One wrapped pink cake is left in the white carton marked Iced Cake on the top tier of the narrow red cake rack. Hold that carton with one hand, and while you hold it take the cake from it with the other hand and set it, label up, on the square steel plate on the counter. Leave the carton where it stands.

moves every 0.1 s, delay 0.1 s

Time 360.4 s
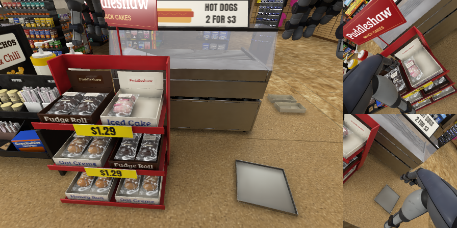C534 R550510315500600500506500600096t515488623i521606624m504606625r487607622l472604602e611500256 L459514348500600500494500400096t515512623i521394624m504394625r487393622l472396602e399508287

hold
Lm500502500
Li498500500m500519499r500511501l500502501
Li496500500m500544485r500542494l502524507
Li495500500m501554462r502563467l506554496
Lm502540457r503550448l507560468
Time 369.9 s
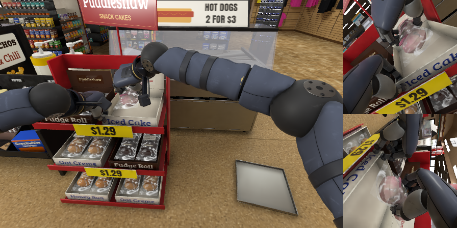C534 R466566385501576565400495508034t515522624i521571625m504572625r487567622l472568609e555536310 L445581368502595531493531405000t515461624i516446625m506456567r490459559l478460553e376544281

Rt500502500
Ri500499500
Rt500502500
Rl500499500
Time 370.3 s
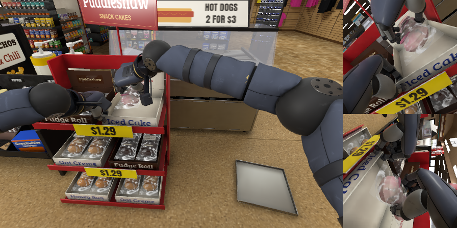C534 R467565384501576565400495508035t516522625i521571625m504572625r487567622l472568609e557535310 L445581368502595530493531405000t515461624i516446625m506456567r490459559l478460553e376544281

R501499498i500498500
R508499494500501500500
R517498487500502500500
R530498480500504500500m500499501r500498500e536486493
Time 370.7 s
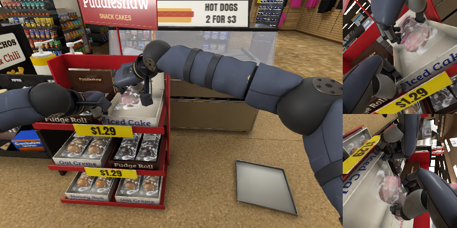C534 R469565382502576564401495509035t516522625i521571626m504572625r487567622l472568609e562534309 L445581368502595530493531405000t515461624i516446625m506456567r490459559l478460553e376544281

R540498475500505500500e545484489
R547499475499507500500e548488487
R549502479499507500500i500498500l500499500e546492485
R550505485499508500500e544496484
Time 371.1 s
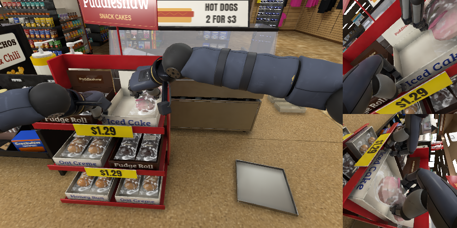C534 R483565374506576564401495516035t516522625i521571626m504571626r487566622l472567609e576529306 L445581368502595531493531405000t515461624i516446625m506456567r490459559l478460553e376544281

R550507489500508500500m500499500e542500483
R551507491500508500500t499503499i500497499r500498499e540502482
R552508492499509500500l501499500e537504481
R552508492499509500500e536505479
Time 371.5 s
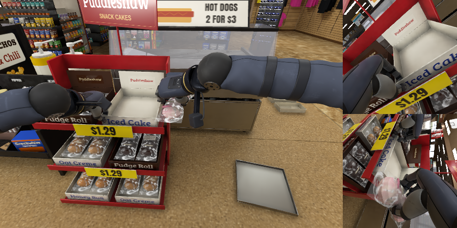C534 R508568368514576563404494528033t516522625i521570626m504570626r487565622l472567609e599529296 L445581368502595530493531405000t515461624i516446625m506456567r490459559l478460553e376544281

R551509492499508499500
R550511493500508499500
R550514494500509500500
R549518495500509500500
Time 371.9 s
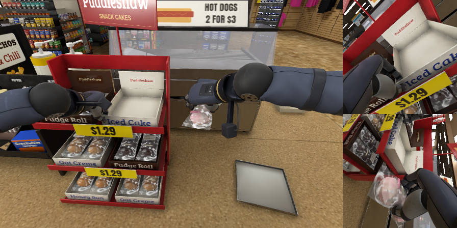C534 R527571365521576561408495539033t516522624i521569625m504570626r487565621l473566609e610532289 L445581368502595530493531405000t515461624i516446625m506456567r490459559l478460553e376544281

R547521496499509500500e525512477
R545525498499508499500e522514479
R543528500500508499500e519516481
R541533500500508500500e517518482
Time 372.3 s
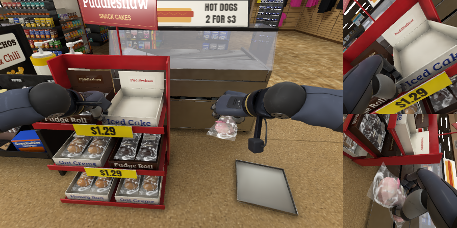C534 R548580364528577557414495550033t516522624i521569625m504570626r487565621l473566609e621539279 L445581368502595531493531405000t515461624i516446625m506456567r490459559l478460553e376544281

R539535502500508500500
R536538503500508500500
R533540504500508499500
R530542505500507499500
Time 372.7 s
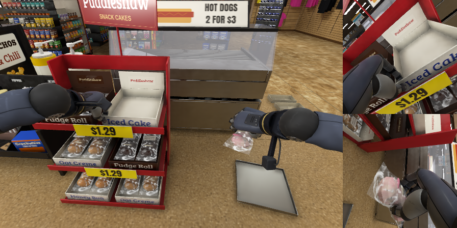C534 R567598364536577553421495561033t516522624i521569625m504570626r487565621l473566609e628549272 L445581368502595531493531405000t515461624i516446625m506456567r490459559l478460553e376544281

R529543506500507500500
R527544506500506500500
R527544506500506500500e500517500
R526545506500506500500
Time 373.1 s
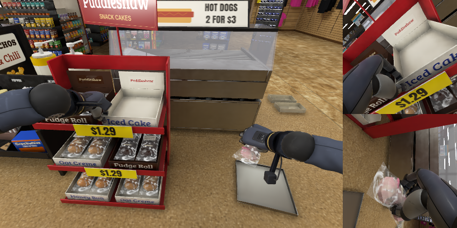C534 R579617367541577549427495568033t516522624i521569625m504570626r487565621l473566609e629558271 L445581368502595530493531405000t515461624i516446625m506456567r490459559l478460553e376544281

R526544506501507500500
R526545506501507500500
R526545507500506500500
R526544507500506499500
